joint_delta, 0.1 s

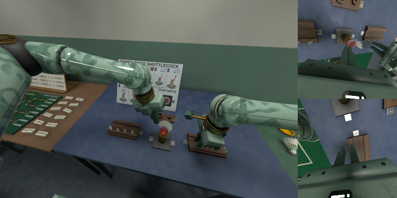R joints 101 45 -101 125 114 -91 18, 387 -146 942, 0 9 -100, 100 -1 0, 16. L joints 116 31 -109 114 126 -66 86, 417 36 1007, -4 -35 -94, -12 -93 35, 0. Torso joints 310. Base. Camera 159 17 1354, 73 15 -66, 20 -98 0

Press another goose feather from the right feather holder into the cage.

R492508502496495505486500 L505491496497500494508500 B500500500
